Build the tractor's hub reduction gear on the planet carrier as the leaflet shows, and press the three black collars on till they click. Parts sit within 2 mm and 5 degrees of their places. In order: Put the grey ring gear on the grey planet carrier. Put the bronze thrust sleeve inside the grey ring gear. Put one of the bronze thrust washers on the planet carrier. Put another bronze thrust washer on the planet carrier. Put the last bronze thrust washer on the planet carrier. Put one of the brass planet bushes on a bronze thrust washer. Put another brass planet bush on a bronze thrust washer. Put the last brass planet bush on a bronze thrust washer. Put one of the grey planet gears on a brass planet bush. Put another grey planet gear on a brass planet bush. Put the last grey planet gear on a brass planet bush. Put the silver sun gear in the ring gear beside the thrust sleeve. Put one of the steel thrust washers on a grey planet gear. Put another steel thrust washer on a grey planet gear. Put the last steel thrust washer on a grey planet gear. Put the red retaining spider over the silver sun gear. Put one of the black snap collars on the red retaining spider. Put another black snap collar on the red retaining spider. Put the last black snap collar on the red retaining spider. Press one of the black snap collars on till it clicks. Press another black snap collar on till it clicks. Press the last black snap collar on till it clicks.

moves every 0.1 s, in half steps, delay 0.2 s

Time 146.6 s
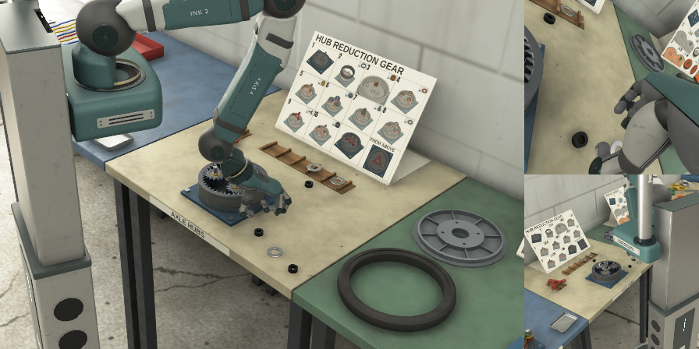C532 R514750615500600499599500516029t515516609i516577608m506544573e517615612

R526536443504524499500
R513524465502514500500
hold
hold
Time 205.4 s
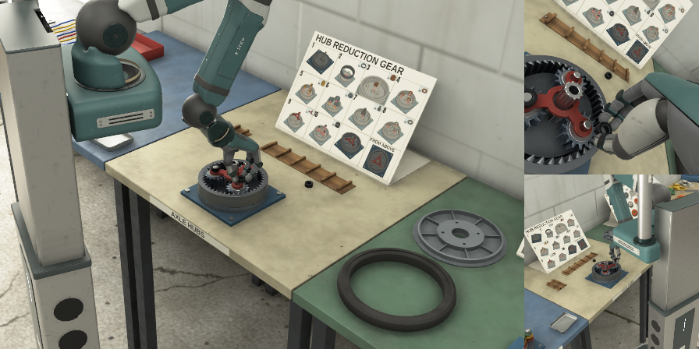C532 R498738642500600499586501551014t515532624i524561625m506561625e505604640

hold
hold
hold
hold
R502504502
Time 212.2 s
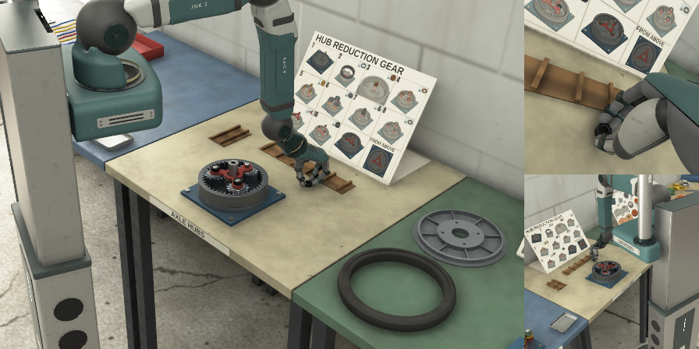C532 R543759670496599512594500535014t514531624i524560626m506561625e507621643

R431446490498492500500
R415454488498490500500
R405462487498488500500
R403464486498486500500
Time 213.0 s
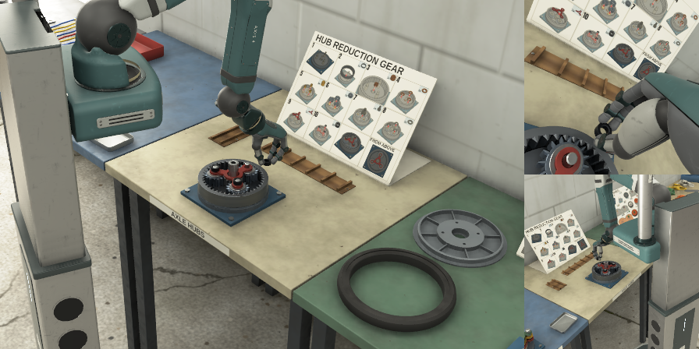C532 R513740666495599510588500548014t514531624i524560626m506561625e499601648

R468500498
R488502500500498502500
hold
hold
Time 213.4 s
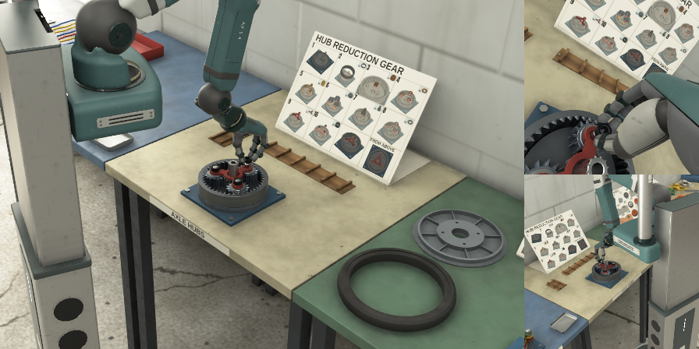C532 R503739664495599509585500553014t514531624i524560626m506561625e496600651

R500502502504506503500
R500506502507512505500
R500510500508510503500
R500512500
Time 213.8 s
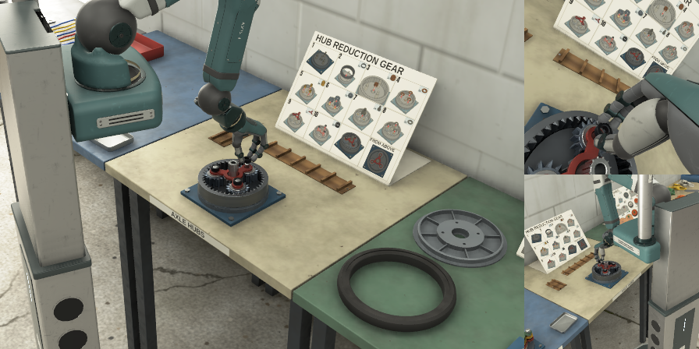C532 R502739665493599510586500551014t514531624i524560626m506561625e496600652

R500514500t503511497i499492497
R500514500
R500512498
hold
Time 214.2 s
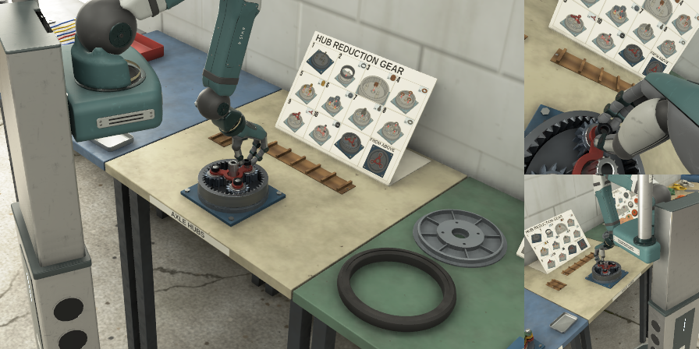C532 R503741665493599513588500548014t515531624i524560626m506561625e496603652

hold
Rt502508498i499494498m500497499
Rt502506499i499496499m500498500
Rt501502500i500498500m500499500
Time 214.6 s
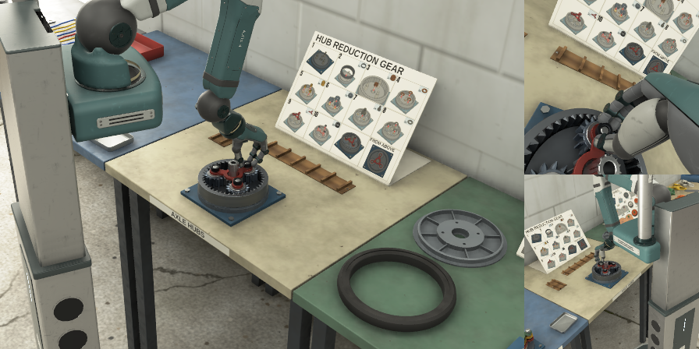C532 R503743665493599513588500548014t515531624i524560626m507561625e497605653

Rt500499500i500501500m500501500
Rt500497500i500503500m500503500
Rt500495499i500505499m500505499
Rt501493499i500509499m500508499
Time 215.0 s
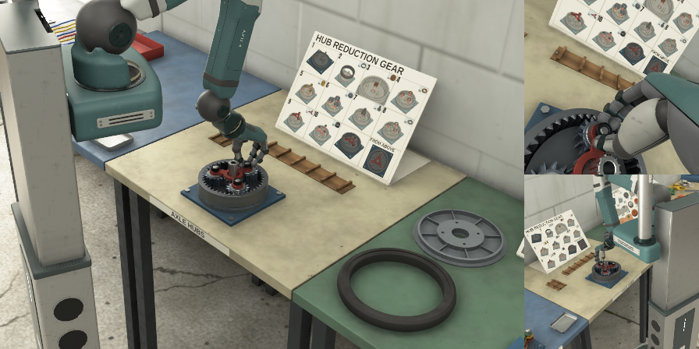C532 R503743665493599513588500548016t514530625i525561626m507562625e497605653

Ri499506500m500505500
Rt501493500
R498498498t500493501m500500501
R498482498t500493501
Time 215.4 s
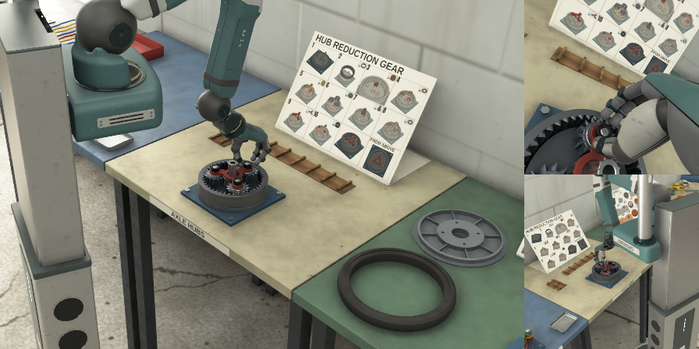C532 R503743665493599513588500548026t515528623i524569625m507569625e497605653

R498468498t500493501
R498472498500500500500t499494501
Rt500501501
Rt500504500
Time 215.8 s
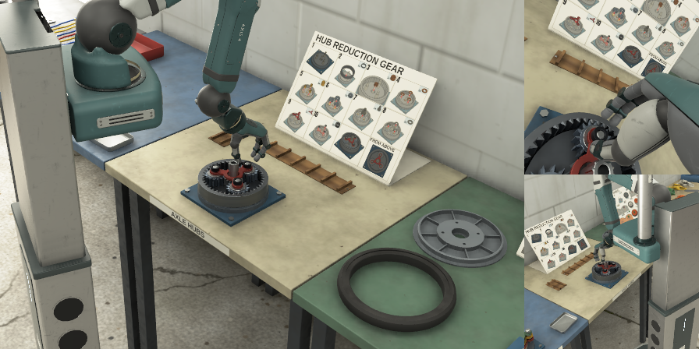C532 R503738665493599513588500548032t515521624i524569626m507569626e496601652

Rt500505500
Rt500508500i500494500m500494500
Rt500512500
Rt500506500i500493500m500494500
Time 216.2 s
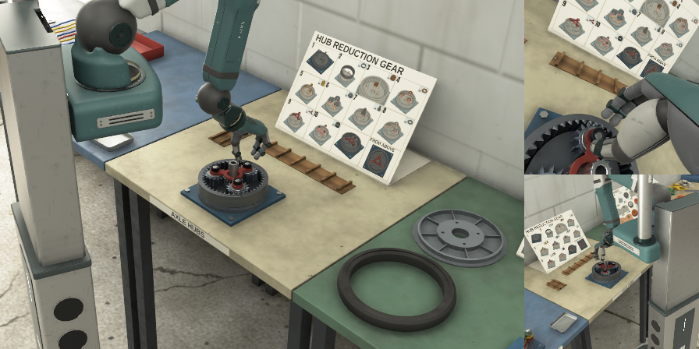C532 R503738665493599513588500548029t515524625i524569626m507569626e496600651

Rt500506499i500493499m500494499
Rt500505498i500495499m500496499
Rt501518494i499491497m499492496
Rt500504499i499497499m500498499
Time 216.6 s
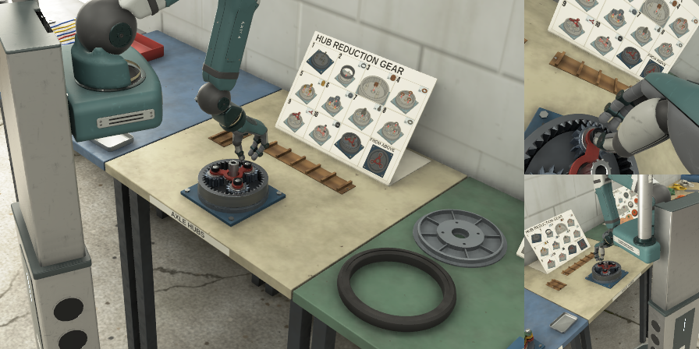C532 R503738665493599513588500548012t516533624i524560625m507561625e496600651

Rt501513496i499493498m499494498
R500498500t499491503i501504501m500504502
R500488500496494497500t500503499i500499500m500498500
R498482500493488495500t499492503i501504502m501503502
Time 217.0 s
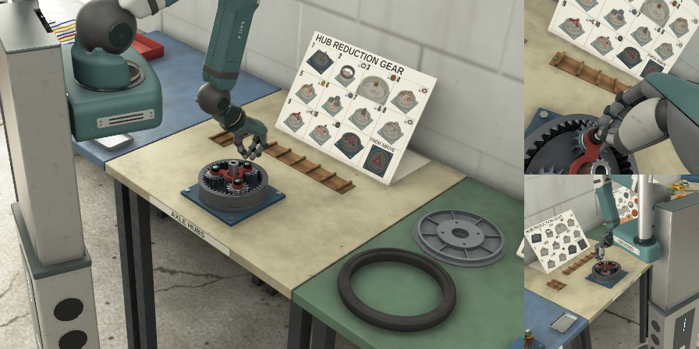C532 R503738665493599513588500548000t516544621i523554624m506555623e496600651

R498488502489480492500t500495502i500502501
R497500504485474490500
R499512504485476490500
R500518502489482492500
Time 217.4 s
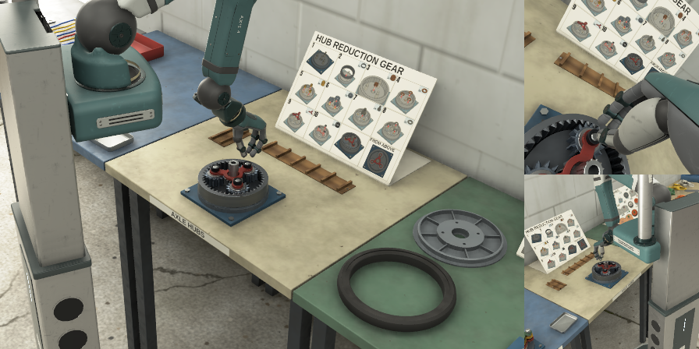C532 R502736665495600508584500554004t515538624i524557625m507557625e494597651

R500514500495490495500
R498506500
hold
hold
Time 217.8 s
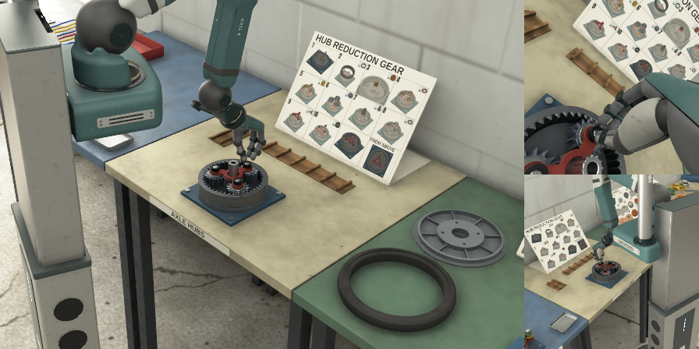C532 R503738665500600500575500566007t515536625i524558625m507558625e494599652

R500500500
hold
R500504500
R500514498
R500520498
R500520498
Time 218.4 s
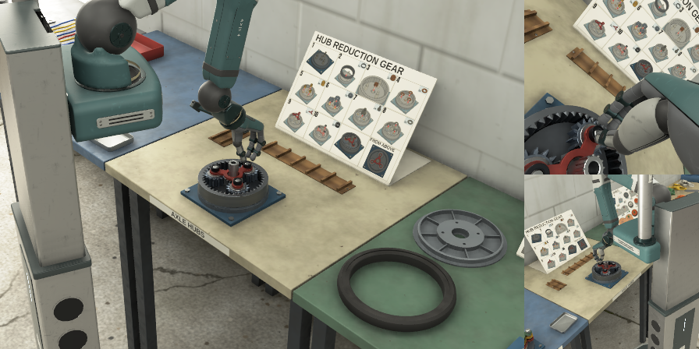C532 R502739665500600500575500566007t515536625i524558625m507558625e494599653

R500518500
R498522500m500502502
R498526500m500503502
R498532498m500504503
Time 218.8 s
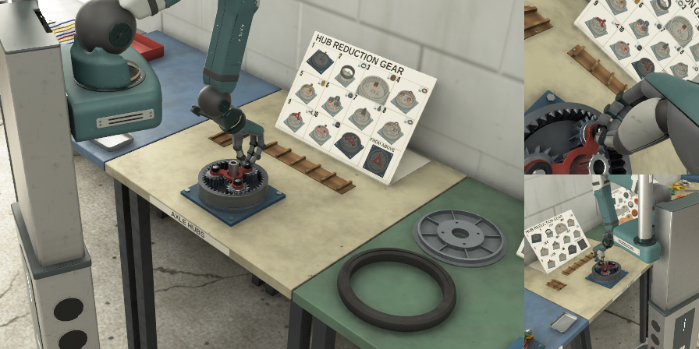C532 R503741665501600500575499566006t515535625i524558625m507556623e495602653

R498534498t500499500m500504504
Ri501501500m500504504
Rm500505505
Rt500503500i500499500m500504503
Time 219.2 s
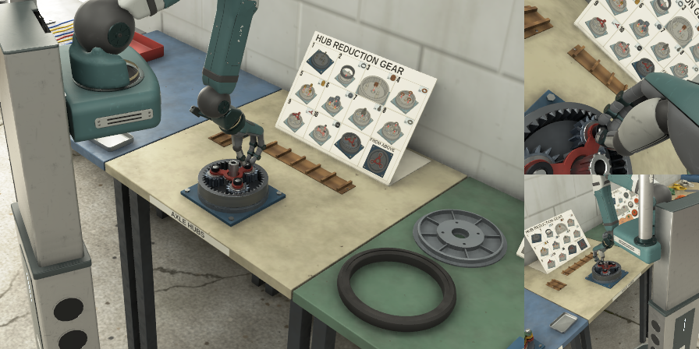C532 R503742665501600500575499566006t515536624i524558625m506556623e495603653

Rt501506499i499497500m500502502
R498522498
R498500498i499497499
R494478497t501506499
R486460496500498502500t500505498i499496498m500499500
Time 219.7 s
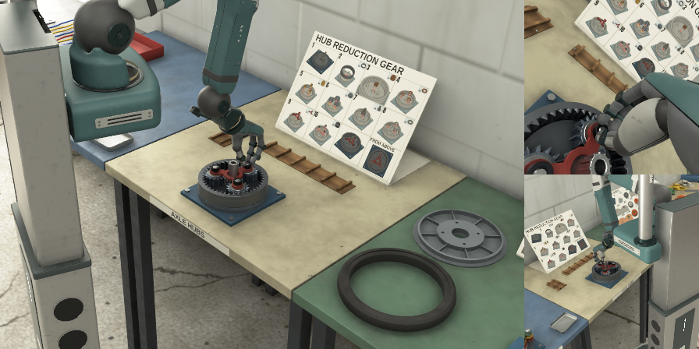C532 R503742665501600500575499566006t515537624i524558626m506557622e495603653

R465454491500496500500t499495501i500502500m500501501
R440466483500490500500i501503501
R426486480500488500500
R424506479500486500500t500497501
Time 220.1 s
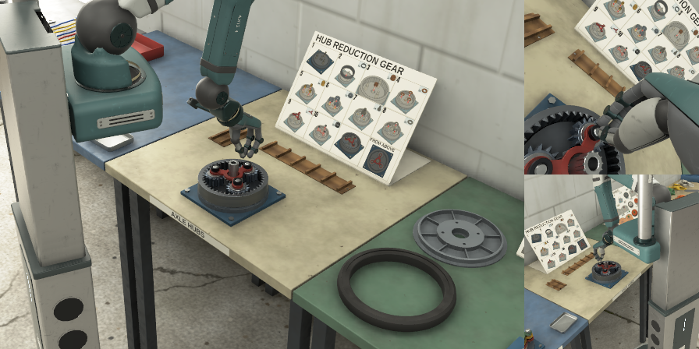C532 R499735664500600500575500567000t516542622i523555624m506557624e492596653

R438524483500490500500
R461536490500494500500
R482534498500496500500
R494522499
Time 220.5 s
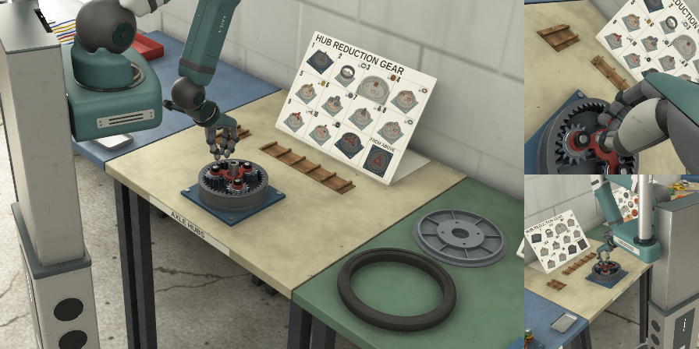C532 R485735659500600500568500573008t515535624i524558625m506559625e489600658

R498512500
R500506500
R500508500
R500512500
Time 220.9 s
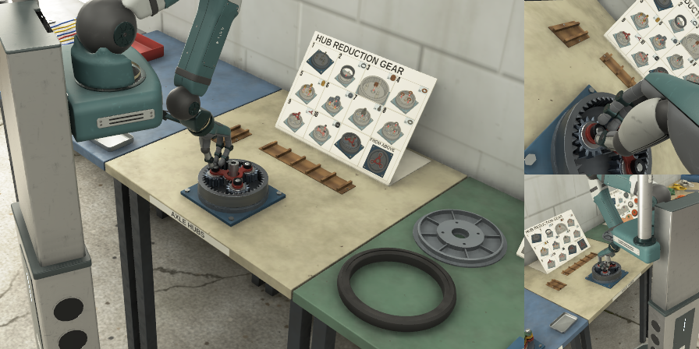C532 R483740659500600500567500574008t515535624i524558625m506559625e490606661

R498518500
R498522500
R498526498
R496530497m500502503
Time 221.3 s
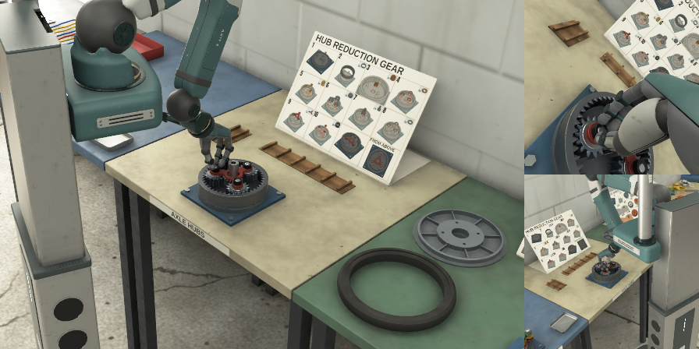C532 R483741659501600500567499574008t515535624i524558625m506557624e490608661

R496532497t501501500m500502504
Rt501505499i499498500m500503503
Rt501509498i499497499m500502502
hold
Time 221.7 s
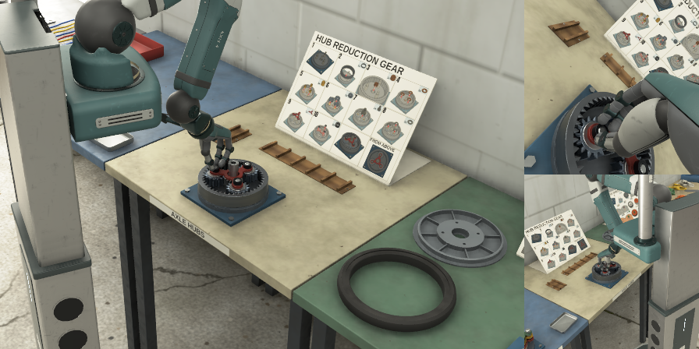C532 R483742660501600501567499574009t515533625i524558625m506557622e490609662

hold
R498506498
R499482496497502504500t501512497i499496499
R503460494500504502500
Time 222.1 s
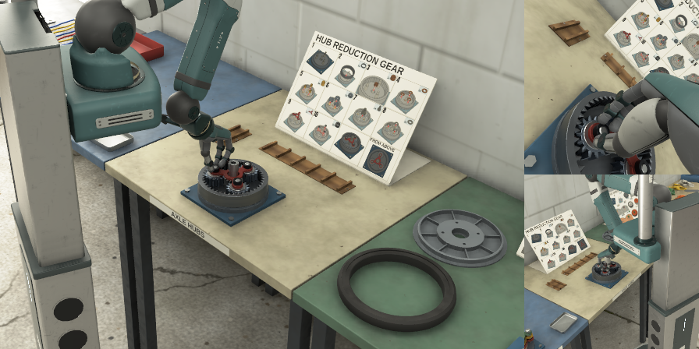C532 R483743660502600501567498574013t515530625i524559625m506557620e490609662

R512446488500508502500
R528452470500516500500t500495501i501503500m500499501
R547470454500524500500i501503501
R558500444500530500500
